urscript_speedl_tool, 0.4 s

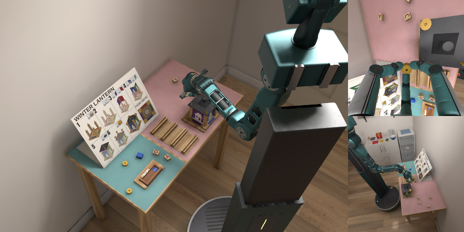R 77 1282 1183, -22 93 30, 30 36 -88, 20, tips 0 -16 152, 16 9 152, -17 10 152. Base. Camera 1469, 1 78 63, 100 -1 0

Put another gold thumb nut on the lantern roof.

speedl(in_tool([0.000, 0.000, 0.000, 0.00, 0.00, 0.00]), a=5)
rq_move(246)
set_thumb([0.000, 0.000, 0.000])
set_index([0.000, 0.000, 0.000])
set_middle([0.000, 0.000, 0.000])
set_base([0.000, 0.000, 0.000])
